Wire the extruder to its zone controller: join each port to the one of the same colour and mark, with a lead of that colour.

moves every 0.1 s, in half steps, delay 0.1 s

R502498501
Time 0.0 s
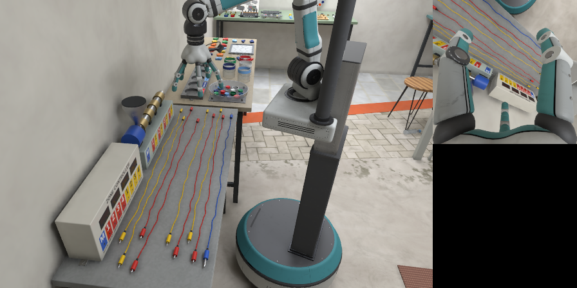C534 R481622526500600500456500410158t500410647i585472647m553573647r447573647l415472647e575540561

B499503503
B498510511
B496520521
B494530530
B492538538
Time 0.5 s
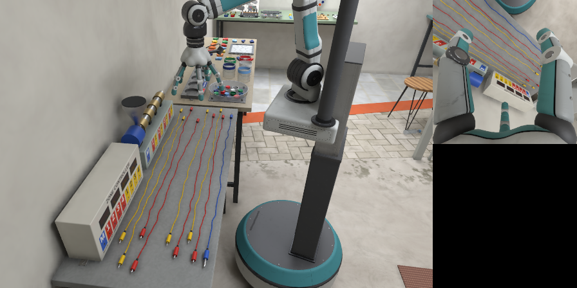C534 R482622511500600500461500408158t500410647i585472647m553573647r447573647l415472647e573540551

B490544545
B489547548
B489547549
B489545547
B490542544
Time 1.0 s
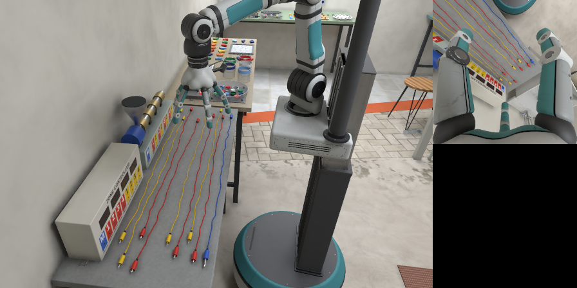C534 R488623463500600500479501402158t500410647i585472647m553573647r447573647l415472647e571540520

B492536538
B494528530
B496519520
B498509510
hold
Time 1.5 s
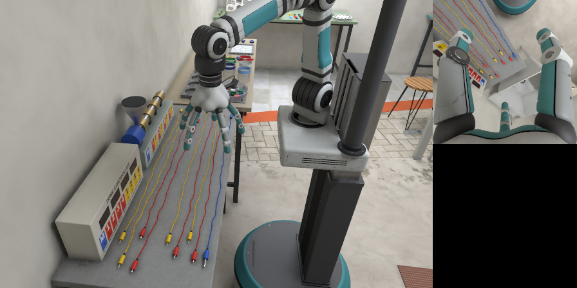C534 R495622438500600501488501401158t500410647i585472647m553573647r447573647l415472647e572540503

hold
hold
hold
hold
hold
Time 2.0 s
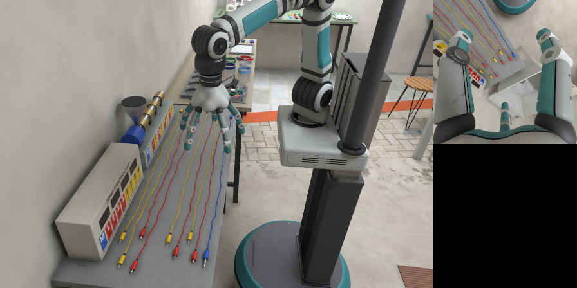C534 R495622439500600500488500401158t500410647i585472647m553573647r447573647l415472647e572540503

hold
hold
Rt500509504i495502502m497496502r503496502l505502502
Rt500540510i479509508m486482508r514482508l521509508
Rt500572506i457517510m472463510r529464510l543519510
Rt500593487i445522506m466455507r535456507l554524506
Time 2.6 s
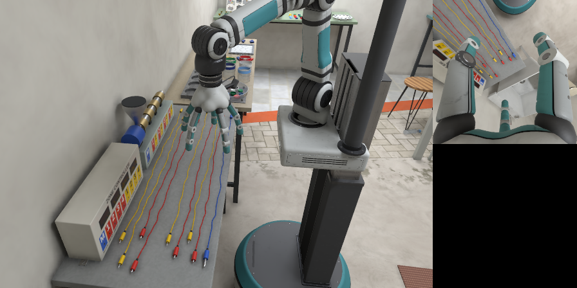C534 R495622439500600500488500401134t500433655i575477651m546564651r454564651l425477651e572540503

Rt500578474i460516502l539518502
Rt500546476i479509499m486481499r515482499l521509499
Rt500518487r506493499
Rt500503498i496501499m498496498r503496498l504501499
Rt500493506i492501490m496493490r504492490l508500490
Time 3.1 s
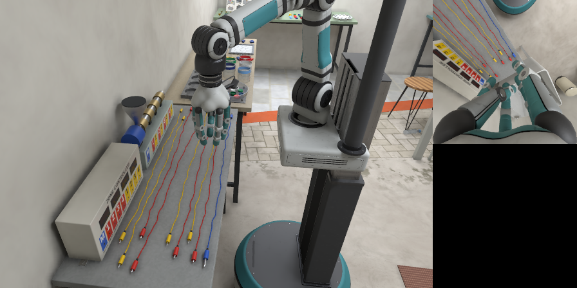C534 R495622439500600500488500401039t500523632i530495656m517524656r485526656l470497656e572540503

Rt500487509i491499473m497494472r502493471l512499472
Rt500482511i499496457m500499458r498498458l502495458
Ri506495463m503505466r496504463l494494463
Rt500490506i507496481m502506480r498506477l492495482
Rt500493504i505498496m502503491r498504495
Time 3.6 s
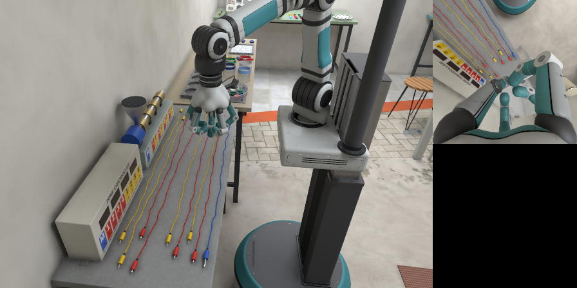C534 R495622439500600500488500401020t500505644i523492611m514519613r486520611l477493611e572540503

Ri502499497m502502495r498502497l497499497
Rt500495502i498501499l502501499
Rt500483505i491503503l509503503
Rt500482505i491503503l509503503
Rt500481505i493502503m500501500l507502503
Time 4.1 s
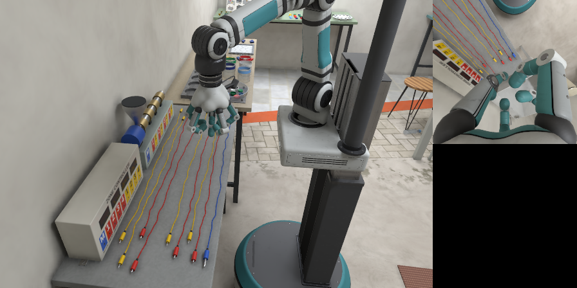C534 R495622439500600500488500401027t500489650i519494613m516521608r484521608l482494613e572540503

Rt500481503i497501505l502500505
Rt500481502i500500506l500500506
Rt500481501i501500507l499500507
Rt500481499i502500507l498499507
Rt500481498i502499507l498499507
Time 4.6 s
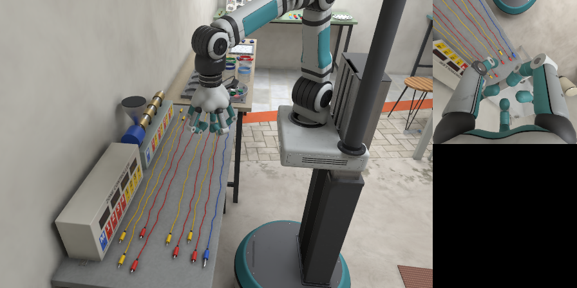C534 R495622439500600500488500401046t500461653i517494621m516522608r484521608l483495622e572540503

Rt500481497i503499507l497499507
Rt500483496i503499507l497499507
Rt500491496i504499506l496499506
Rt500499496i504499506l496499506
Rt500504497i504499506l496499506
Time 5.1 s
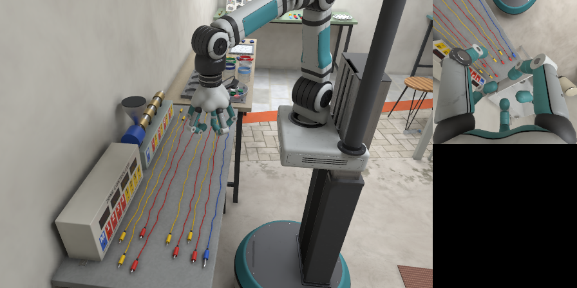C534 R495622439500600500488500401060t500441647i522493632m516522608r484521608l478493632e572540503

Rt500503499i504499506l496499506
Rt500501500i504498506l495498506
R503496503t500497501i505498505l495498505
Ri505498505l495498505
R503498503t500498500i506498505l494498505
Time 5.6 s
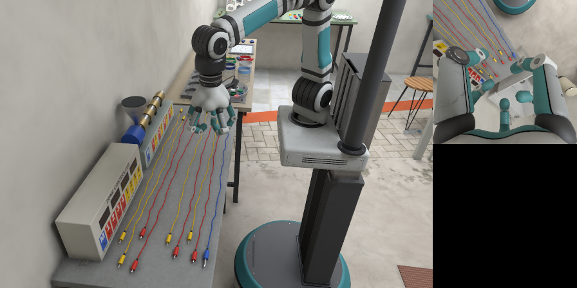C534 R495622439500600500488500401059t500441647i529490640m516522608r484521608l471490641e572540503

Ri506498505l494498505
Ri506498505l494498504
Ri504499503
R501500504
R497502505500502502500
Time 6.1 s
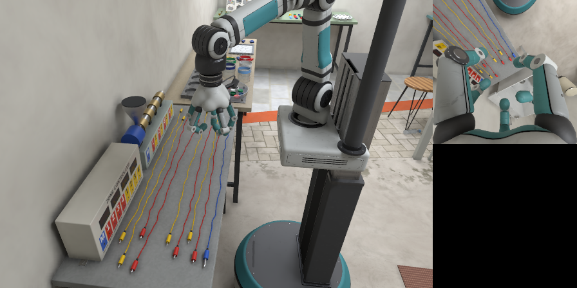C534 R495622439500600500488500401060t500441647i537488647m516522608r484521608l463488646e572540503

R494504508499506504500
R490508511497508505500
R487510514498510507500
R481512515498514509500
R477516516498516509500
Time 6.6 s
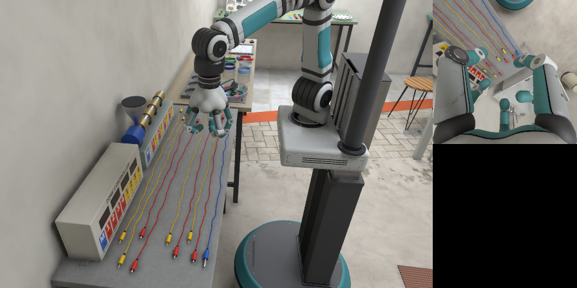C534 R491625442495600499480498402060t500441647i537488647m516522608r484521608l463488646e573540504

R476520520497518511500
R475520523495520514500
R471522526495522514500
R468524529493524514500
R468526530492524516500
